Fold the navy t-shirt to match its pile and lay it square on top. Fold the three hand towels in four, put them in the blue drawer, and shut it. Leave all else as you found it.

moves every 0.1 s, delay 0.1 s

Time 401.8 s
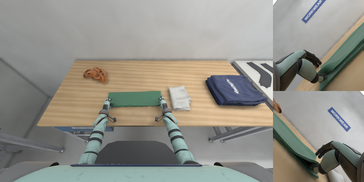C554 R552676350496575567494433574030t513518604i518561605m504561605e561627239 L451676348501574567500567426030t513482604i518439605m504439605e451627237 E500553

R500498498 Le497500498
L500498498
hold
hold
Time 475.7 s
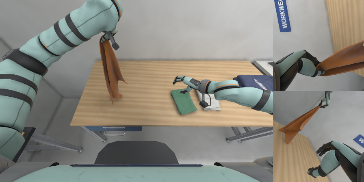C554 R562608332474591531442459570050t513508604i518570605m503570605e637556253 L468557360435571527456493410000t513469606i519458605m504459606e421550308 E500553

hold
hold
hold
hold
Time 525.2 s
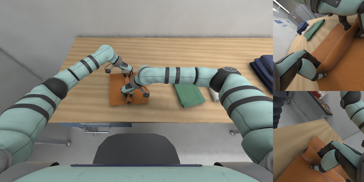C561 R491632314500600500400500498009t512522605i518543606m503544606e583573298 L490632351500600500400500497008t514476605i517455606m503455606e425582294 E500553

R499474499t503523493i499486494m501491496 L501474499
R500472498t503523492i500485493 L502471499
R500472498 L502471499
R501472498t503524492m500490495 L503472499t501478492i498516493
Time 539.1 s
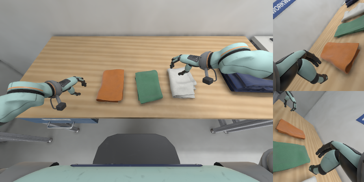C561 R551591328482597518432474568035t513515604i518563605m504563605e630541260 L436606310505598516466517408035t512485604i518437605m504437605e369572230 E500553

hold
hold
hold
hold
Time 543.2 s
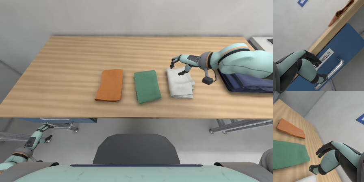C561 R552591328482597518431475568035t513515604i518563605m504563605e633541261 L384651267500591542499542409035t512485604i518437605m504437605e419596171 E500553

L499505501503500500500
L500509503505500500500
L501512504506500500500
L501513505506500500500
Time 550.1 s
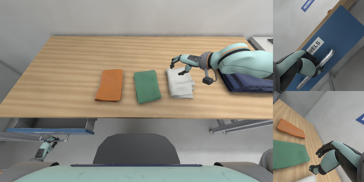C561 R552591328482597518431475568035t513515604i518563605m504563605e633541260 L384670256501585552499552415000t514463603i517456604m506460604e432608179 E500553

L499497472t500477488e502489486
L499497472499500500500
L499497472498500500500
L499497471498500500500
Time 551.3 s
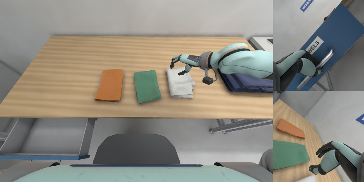C561 R552591328482597518431475568035t513515604i518563605m504563605e633541261 L383670225500589546499546411000t513463603i517456604m506460604e436599169 E500553

hold
L500497496t499477487
L499497493
L499497491499500500500
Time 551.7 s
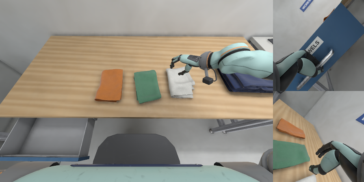C561 R552591328482597518431475568035t513515604i518563605m504563605e633541260 L383670224500589546499546411000t513463603i517456604m506460604e436599168 E500553

L500497489
L500497488499500500500
L499497487
L499497488499500500500
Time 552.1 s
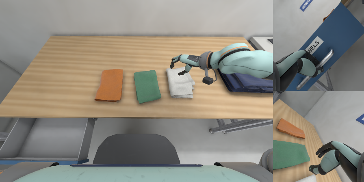C561 R552591328482597518431475568035t513515604i518563605m504563605e633541260 L383670220500590544499544410000t513463603i517456604m506460604e436598167 E500553

L500497488
L500497488499500500500t499477487
L499497488
L499497488499500500500
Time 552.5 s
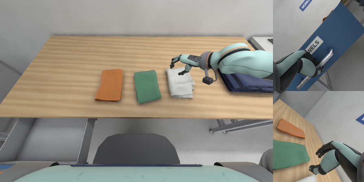C561 R552591328482597518431475568035t513515604i518563605m504563605e633541260 L383670216501590543499543410000t513462603i517456604m506460604e437597166 E500553

L500497488
L500497488498500500500t498478487
L499497488
L499497490
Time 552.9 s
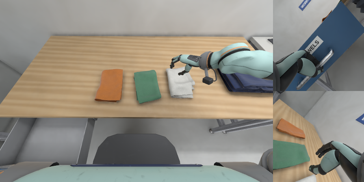C561 R552591328482597518431475568035t513515604i518563605m504563605e633541260 L383670212501591541499541409000t513463603i517456604m506460604e437596165 E500553

L500497492
hold
L499497497t498478488
hold
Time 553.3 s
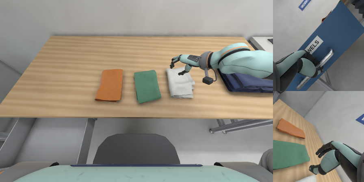C561 R552591328482597518431475568035t513515604i518563605m504563605e633541261 L383670210501591541499541409000t513463603i517456604m506460604e436595165 E500553

hold
L500497496
L500497493499500500500
L499497490
L499497489499500500500
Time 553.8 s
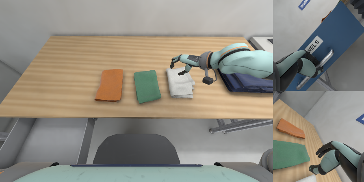C561 R552591328482597518431475568035t513515604i518563605m504563605e633541260 L383670208501592540499540408000t513463603i517456604m506460604e436595165 E500553

L500497488
L500497488499500500500
L499497488498500500500
L499497488
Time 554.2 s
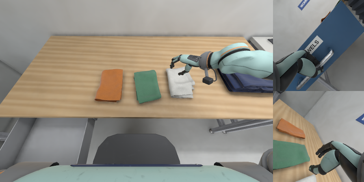C561 R552591328482597518431475568035t513515604i518563605m504563605e633541261 L383670204501592539499539408000t513463603i517456604m506460604e436594164 E500553

L500497489
L499497492499500500500t497478488
L499497495
Lt504476487
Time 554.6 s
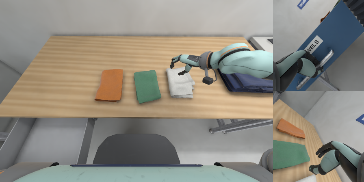C561 R552591328482597518431475568035t513515604i518563605m504563605e633541261 L383670201501593538499538407000t513463603i517456604m506460604e436593164 E500553

hold
Lt502476487
hold
L500497497
L500497494
L500497492
L500496490
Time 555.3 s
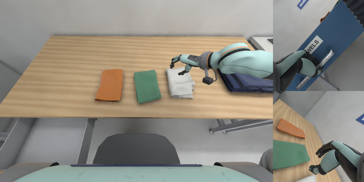C561 R552591328482597518431475568035t513515604i518563605m504563605e633541261 L383670200501593537499537407000t514462603i517456604m506460604e436593163 E500553

L500496489499500501500e497494495
L499497489i500516492e497494496
L500497489499500500500
L500496490
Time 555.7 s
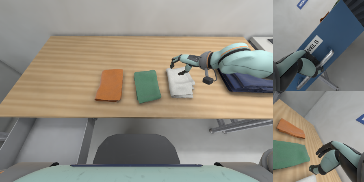C561 R552591328482597518431475568035t513515604i518563605m504563605e633541261 L383670196500593537499537407000t514462603i517456604m506460604e435592163 E500553

L499497491t501476486
L500497493i499515492
L500496495
Li499515493
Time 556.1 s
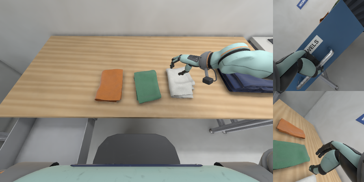C561 R552591328482597518431475568035t513515604i518563605m504563605e633541261 L383670194500593536499536407000t514462603i518456604m506461604e435591162 E500553

Li497512494
hold
Li499516492
L499496496t502476486
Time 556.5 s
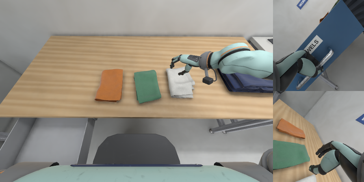C561 R552591328482597518431475568035t513515604i518563605m504563605e633541261 L383670193500593536499536407000t513462602i515455604m506461604e435591162 E500553

L499497494
L500497491499500500500i498517491
L501497489
L501497488499500500500
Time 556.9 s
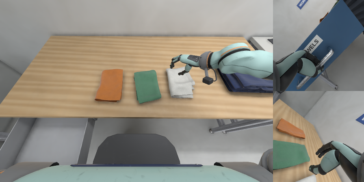C561 R552591328482597518431475568035t513515604i518563605m504563605e633541261 L383670192500593536499536407000t514462602i519456604m506461604e434591162 E500553

L500497489
L500497490
L500498492
L500498495499500500500
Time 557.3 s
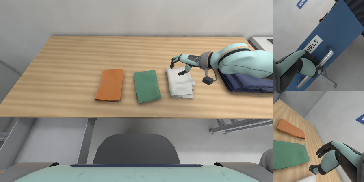C561 R552591328482597518431475568035t513515604i518563605m504563605e633541261 L383670188500594535499535406000t514462602i518456604m506461604e433591162 E500553

Lt503477487
hold
hold
L500497496
L500497494m498507496
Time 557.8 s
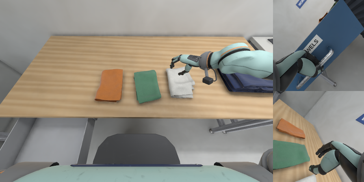C561 R552591328482597518431475568035t513515604i518563605m504563605e633541261 L383670187500594534500534406000t514462602i518456604m506461604e433591162 E500553

L500498491e501502502
L501498490499500500500e502504502
L501497487
L501497484m498510495
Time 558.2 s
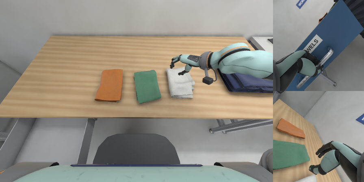C561 R552591328482597518431475568035t513515604i518563605m504563605e633541260 L383670185500594534500534406000t515460602i518454605m507459605e433592162 E500553

L501497483
L500497484499500500500t502482489m498513493
L500496485
hold
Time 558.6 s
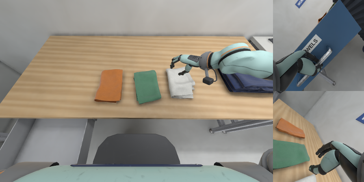C561 R552591327482597518432475568035t513515604i518563605m504563605e633540259 L383670182500595532499532405000t514455600i518448606m502454607e432592161 E500553

hold
L502496486
hold
L502496490
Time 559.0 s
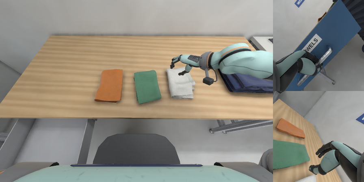C561 R552591327482597518431475568035t513515604i518563605m504563605e633540258 L383670182500595532499532405000t516454600i519447606m507452607e433592161 E500553

L502496493
L501496496
L501497500
L501497502
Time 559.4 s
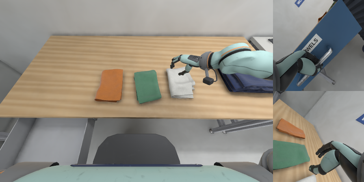C561 R552591327482597518431475568035t513515604i518563605m504563605e633540260 L383670184500595532499532405000t515456600i519449606m507455606e433592162 E500553

L501497504
L501497503i498520491m498510494
Li498518492m498507496
hold
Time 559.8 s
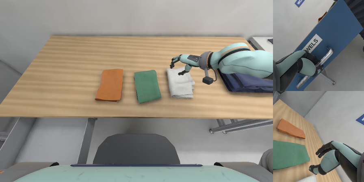C560 R552591328482597518431475568035t513515604i518563605m504563605e633541261 L383670186500595532499532405000t515459601i518453605m506460604e434592163 E500553

L500497501t502480488i498517492m499506497
Lt502484492i498513495m500504498
Lt501494498i499504499m501501500
Lt500501500i499499500m500499500
Li500499500m500498500
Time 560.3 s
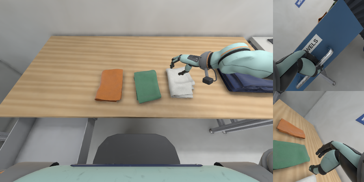C560 R552591328482597518431474568035t513515604i518563605m504563605e633541261 L383670186500595532499532405000t514460602i518453606m504460605e434592163 E500553

Lt500501499i500498499m500497499
Lt500501499i500498499m500497500
Lt500506500i500495500m500492501
Lt499516502i500489501m500485501
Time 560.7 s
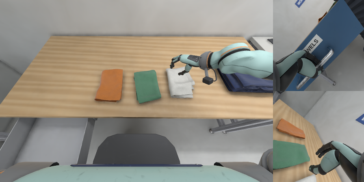C561 R552591328482597518431475568035t513515604i518563605m504563605e633541261 L383670187500595533499533405000t514463602i518451605m504457604e434592163 E500553

Lt498523502i500487500
Lt499516502i500492500m500487500
Lt499508501
hold
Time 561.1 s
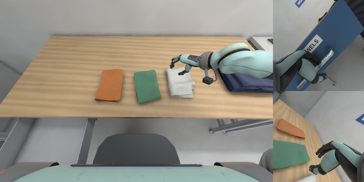C561 R552591328482597518431475568035t513515604i518563605m504563605e633541261 L383670187500595532499532405030t513483604i518439605m504441605e434592163 E500553

hold
hold
Lm499498500
hold
Lm499498501
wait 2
Lm500499500
hold
L500499500500500500500
hold
Lm501499500
hold
Lm501500500
hold
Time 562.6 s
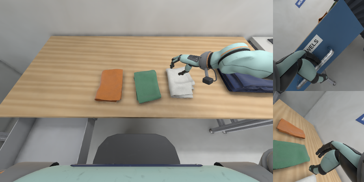C561 R552591328482597518431474568035t513515604i518563605m504563605e633541261 L383670187500594533499533406032t512483605i518439605m504438605e434592163 E500553

L500499501m500500499
hold
L500500501
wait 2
L500492498
L500484495m499498501
